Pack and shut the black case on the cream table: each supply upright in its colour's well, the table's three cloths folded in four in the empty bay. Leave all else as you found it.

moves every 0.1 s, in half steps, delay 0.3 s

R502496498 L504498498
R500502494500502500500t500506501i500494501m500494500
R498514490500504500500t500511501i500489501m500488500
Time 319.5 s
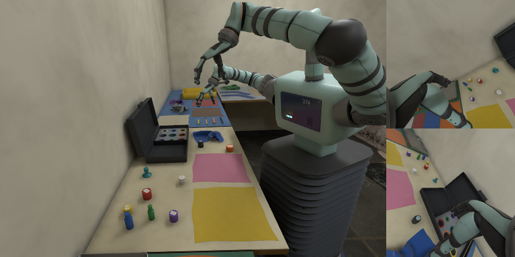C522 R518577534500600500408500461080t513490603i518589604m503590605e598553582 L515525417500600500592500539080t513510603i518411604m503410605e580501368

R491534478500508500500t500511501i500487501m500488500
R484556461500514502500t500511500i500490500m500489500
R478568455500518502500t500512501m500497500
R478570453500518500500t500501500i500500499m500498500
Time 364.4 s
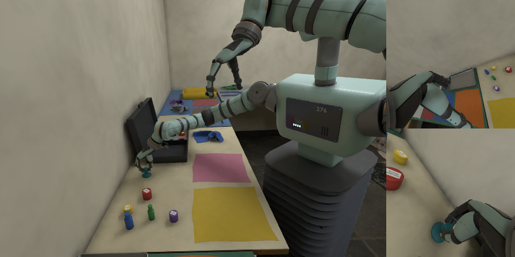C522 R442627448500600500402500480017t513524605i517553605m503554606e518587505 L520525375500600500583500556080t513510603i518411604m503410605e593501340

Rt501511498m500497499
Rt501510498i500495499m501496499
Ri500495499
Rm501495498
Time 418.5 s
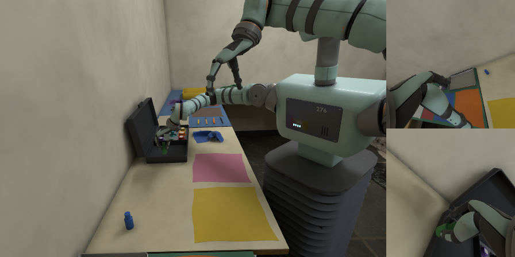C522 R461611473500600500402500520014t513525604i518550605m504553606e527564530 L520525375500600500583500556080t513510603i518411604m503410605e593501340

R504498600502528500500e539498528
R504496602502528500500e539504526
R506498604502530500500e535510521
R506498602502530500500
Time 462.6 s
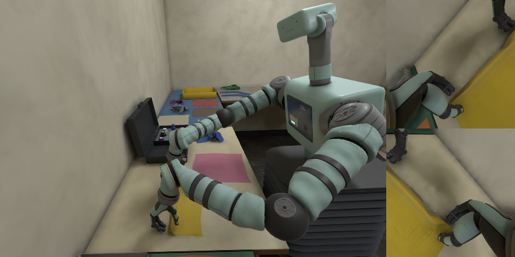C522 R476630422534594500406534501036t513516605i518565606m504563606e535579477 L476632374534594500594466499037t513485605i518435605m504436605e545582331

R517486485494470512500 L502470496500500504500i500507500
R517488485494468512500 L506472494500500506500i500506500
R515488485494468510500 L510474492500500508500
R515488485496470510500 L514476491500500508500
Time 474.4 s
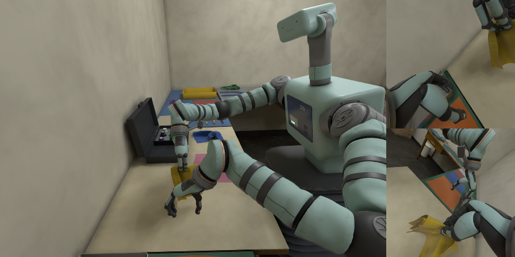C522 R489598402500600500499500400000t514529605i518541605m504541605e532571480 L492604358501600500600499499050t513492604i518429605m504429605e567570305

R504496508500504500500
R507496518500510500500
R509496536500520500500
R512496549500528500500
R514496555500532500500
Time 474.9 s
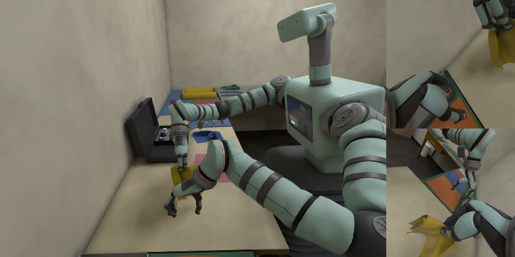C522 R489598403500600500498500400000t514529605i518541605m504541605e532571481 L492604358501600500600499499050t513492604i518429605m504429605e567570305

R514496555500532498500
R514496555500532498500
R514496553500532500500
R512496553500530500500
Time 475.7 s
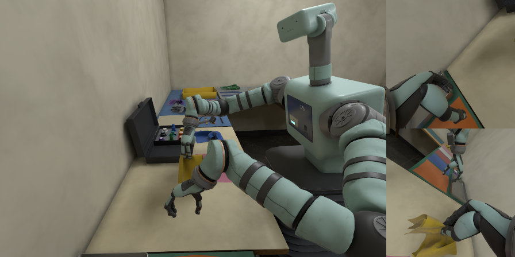C522 R494598423500600500456500410000t513529605i518541605m504541606e536575507 L492604358501600500600499499050t513492604i518429605m504429605e567570305

R512496555500532500500
R512498557500532500500
R512498559500532500500
R511500563500530500500m501484490
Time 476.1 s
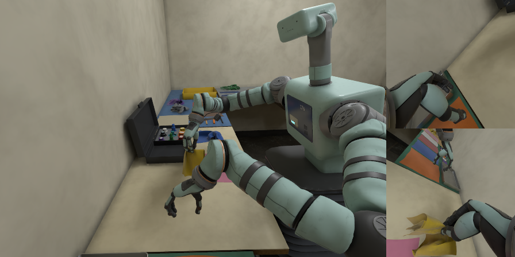C522 R496597435500600500435500424000t513529605i518541605m504541606e540574518 L492604359501600500600499499050t513492604i518429605m504429605e567570305

R511502567500528500500
R511504569502526498500
R509502568502526498500
R509502568500526500500
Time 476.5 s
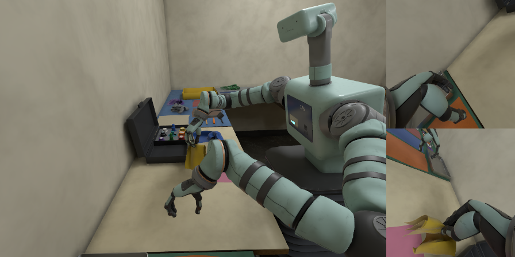C522 R498598446500600499420499440000t513529605i518541605m504541606e546572528 L492604359501600500600499499050t513492604i518429605m504429605e567570305

R509502568500526500500
R509502568500526500500e537494536
R509504568502528500500e537494534
R509504568502528500500
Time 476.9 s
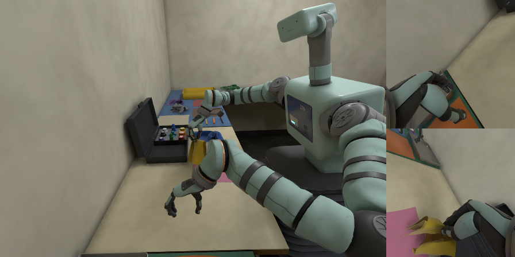C522 R500599461500600500410500457000t514529605i518541605m504541606e554570539 L492604359501600500600499499050t513492604i518429605m504429605e567570305

R509502566500526500500
R505506566500526498500
R497510564500524498500
R478516553502520500500
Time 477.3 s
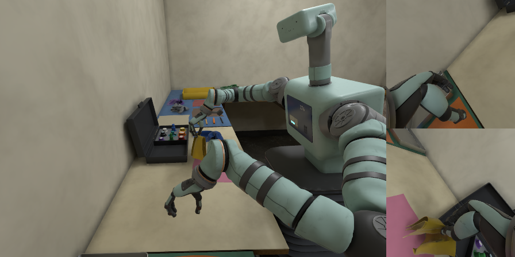C522 R502600478500600500402500479000t514529605i518541605m504541606e563568547 L492604359501600500600499499050t513492604i518429605m504429605e567570305

R460522540502514500500
R447522526500508496500
R439516514500504494500
R436512503500502494500
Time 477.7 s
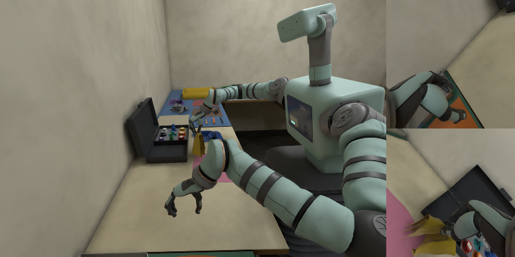C522 R501602491500600499400500495000t514529605i518541605m504541606e569565552 L492604359500600500600500499050t513492604i518429605m504429605e567570305

R436508499500502494500 L502496498500500502500
R440506500500500496500
R450506498502500496500
R466502499
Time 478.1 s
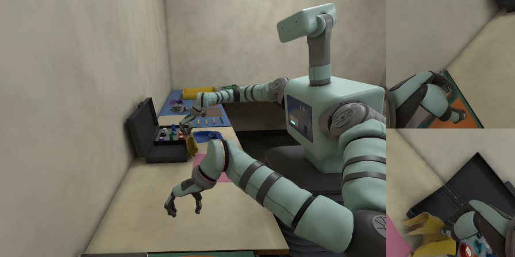C522 R487608496505600499400505501000t514529605i518541605m504541606e563569547 L492604359501600500600499499050t513492604i518429605m504429605e567570305

R480498499500500500500
R492498500
hold
hold
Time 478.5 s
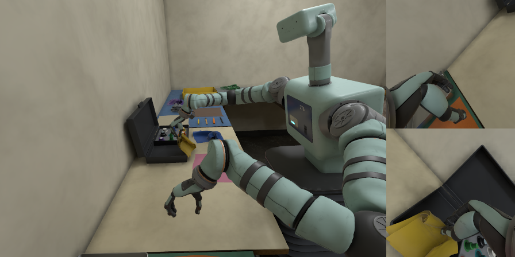C522 R476610496509600500400509501000t514529605i518541605m504541606e555571540 L492604359500600500600500499050t513492604i518429605m504429605e567570305

hold
L502498502
R502496498
hold
R500496498
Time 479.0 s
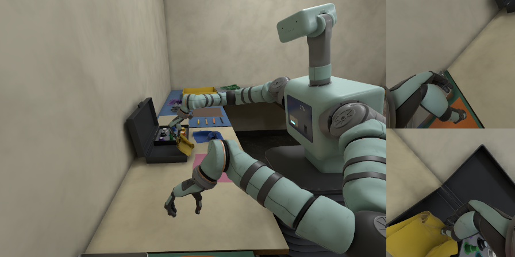C522 R475610496509600500400509501000t514529605i518541605m504541606e555571539 L492604359500600500600500499050t513492604i518429605m504429605e567570305

hold
R502496500
hold
R500498502
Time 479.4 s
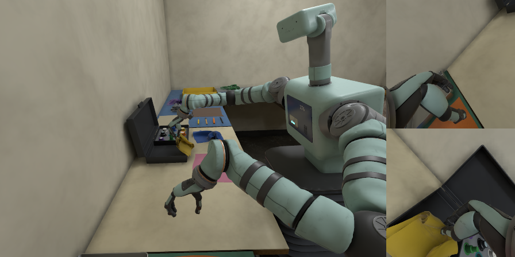C522 R474610495509600500400509501000t514529605i518541605m504541606e554571539 L492604359500600500600500499050t513492604i518429605m504429605e567570305

R496500504500500498500
R486506505
R474512509500500496500
R467514513500500494500
R465516513500500496500
R467516513500500496500
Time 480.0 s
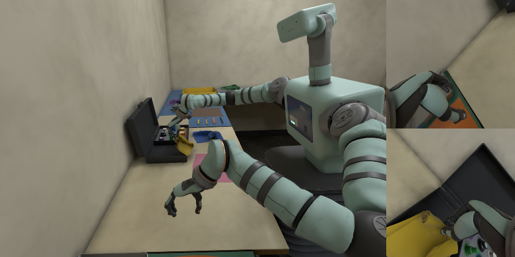C522 R473611496510600500400510501000t514529605i518541605m504541606e553571538 L492604359500600500600500499050t513492604i518429605m504429605e567570305

R467516513500500496500
R468518509500500496500
R472524507
R472526505500500498500
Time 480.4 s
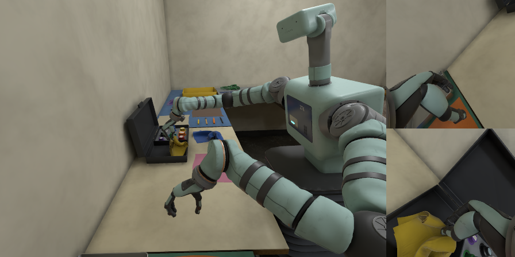C522 R466614499514599500401514501000t514529605i518541605m504541606e548573532 L492604359500600500600500499050t513492604i518429605m504429605e567570305

R474526505500500498500
R474526503500500498500
R474528503500500498500
R478526501502502498500
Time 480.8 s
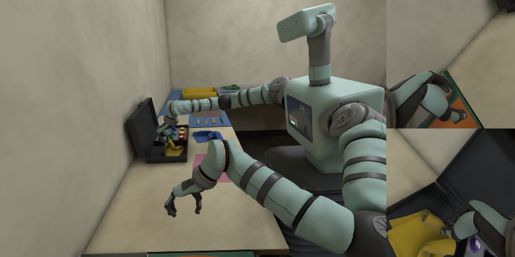C522 R458621501518598499402518501000t514529605i518541605m504541606e544574525 L492604359500600500600500499050t513492604i518429605m504429605e567570305

R482524501502500498500
R486516501
R492510502500500500500
R498502500
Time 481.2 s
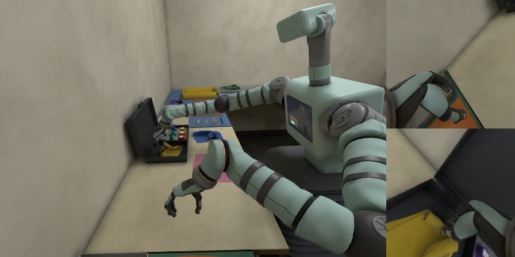C522 R452627501520598499402520501000t514529605i518541605m504541606e538574515 L492604359500600500600500499050t513492604i518429605m504429605e567570305

R502498500
hold
hold
hold
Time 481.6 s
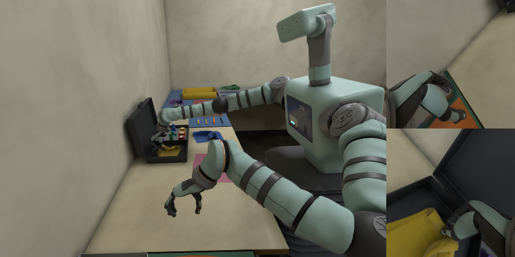C522 R449631501521598500402521501000t514529605i518541605m504541606e535572508 L492604359500600500600500499050t513492604i518429605m504429605e567570305

hold
R506496500
hold
hold
Rt505541475
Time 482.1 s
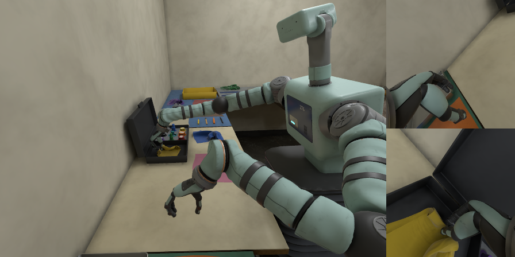C522 R449631501521598500402521501000t514529605i518541605m504541606e535572508 L492604359500600500600500499050t513492604i518429605m504429605e567570305

R506496500t504535481i498480488m501490493
Rt501515494i500498498m500502498
Rt499497499i500514501m500513499
Rt499492500i500517501m500514500
Rt498488500i500515499m501514500
Rt499492501i500506500m501506501
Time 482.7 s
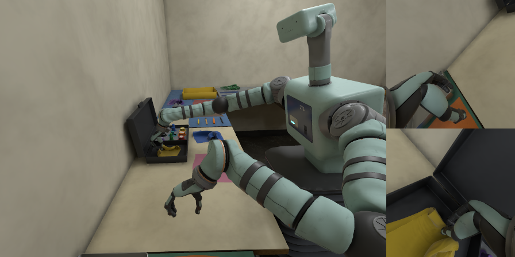C522 R449631501521598500402521501000t514530604i518542605m502542605e536573508 L492604359500600500600500499050t513492604i518429605m504429605e567570305

Rt500497501m501505501
Ri500498500
Rt500501500
hold
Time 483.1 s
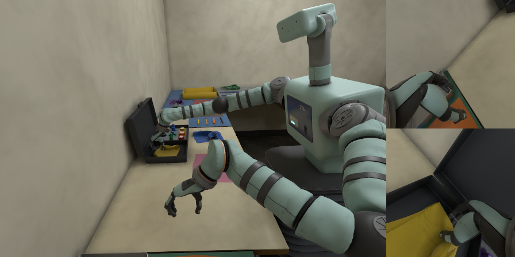C522 R449631502521598500402521501022t512522604i518558605m503556605e536573509 L492604359500600500600500499050t513492604i518429605m504429605e567570305

hold
hold
hold
Rm499500500
hold
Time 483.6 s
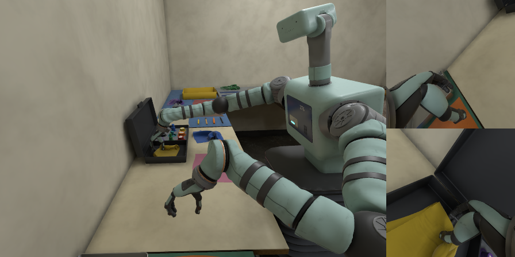C522 R449631501521598500402521501022t513522604i518556605m504558605e536573508 L492604359500600500600500499050t513492604i518429605m504429605e567570305

Rm500499500
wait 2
Rm500499500
hold
Re497508482
Re499514476
R506496500t500497500i500504500m500503500 L504498502t500497500i500504500m500503500
R506482498500500502500t500494500i500506500m500506500e504514498 L508498512t500495500i500506500m500505500
R508462500500500508500 L511500528
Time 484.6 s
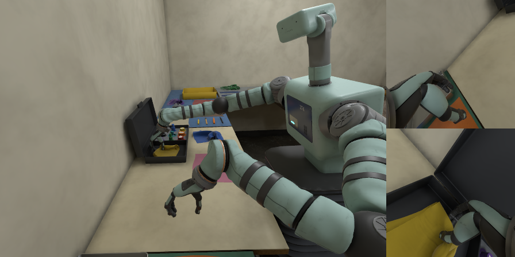C522 R449630502521598500402521501022t512522604i518556605m503557605e536573508 L492604359500600500600500499050t513492604i518429605m504429605e567570305

R512436502501500514500 L520502555t500495500i500505500m500505500
R522418501501502516500 L527504575500502500500t500496500m500504500
R550436494499502514500 L531506583t500496500m500501500e460532540
R577460485500502510500 L529506583500502500500t501483497i500511498m500505499
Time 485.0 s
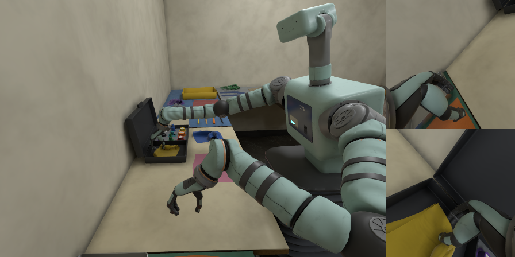C522 R449627501518598499402518501031t512518604i518561605m503561605e538578509 L493604361500600500600500499042t513489604i518434605m504433605e566571306

R591482482500502506500 L529506583500502500500t500497500i500502500m500501500
R595494482498502504500 L529506583500502500500t500502500i500498500
R597498480498502502500 L531506583500502500500t499507501i500494501
R599500480500502502500 L531506581500502500500
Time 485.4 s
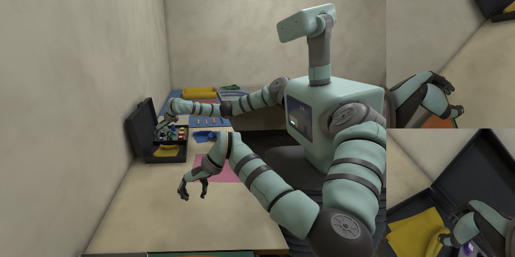C522 R458614500507600500400507502033t512516604i518562605m503562605e547585523 L498606379500600500600500497030t513482604i518440605m504437605e558576313

R597500480500502502500 L529506581
R597500480498502502500 L529506583502502500500t500501500
R597500480498502500500 L531508581502504500500
R595502478500502500500 L533510579
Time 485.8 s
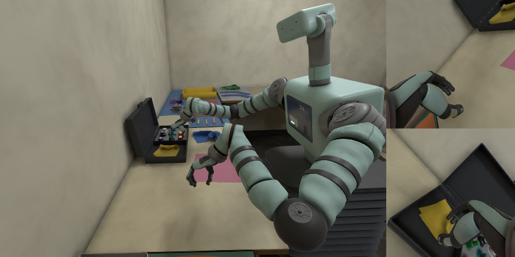C522 R479613496503600500400503504033t512516604i518562605m503562605e561592533 L505608397500600499600500496032t513483604i518438605m504438605e548580326

R595510478500502500500 L537514576
R595518480 L541520570500502500500
R593524480 L547530564
R589526480 L552534558
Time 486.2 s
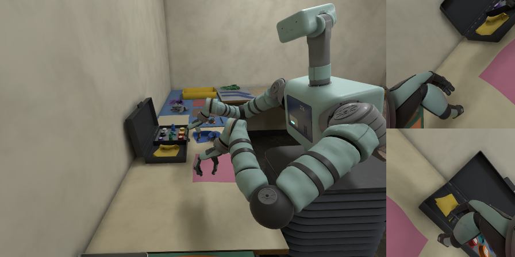C522 R499613492500600500400500506033t512516604i518562605m503562605e573595540 L511611415500600500600500494033t513484604i518437605m504438605e541584341

R581526481 L548532548
R567520481500498498500e551536486 L540524540
R545510482500496500500e563592426 L529516527
R528508493500500500500e571618381 L517510515
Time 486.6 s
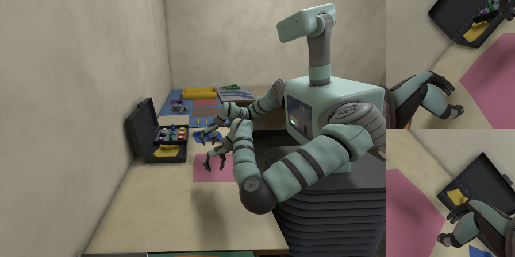C522 R519618488499600500400499507033t512516604i518562605m503562605e585598544 L521618430500600499600500494033t513484604i518437605m504438605e539589356

R516508501500504498500e548576410 L510504504
R506502500e513524465 L504498500
R502498500e498502494
Re496500498
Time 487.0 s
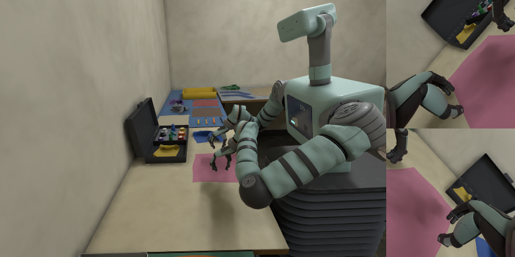C522 R529621485499600499400499505033t512516604i518562605m503562605e599614530 L527622437500600500600500494033t513484604i518437605m504438605e541593363

hold
hold
R500496496 L502498496
R500496494 L504498494
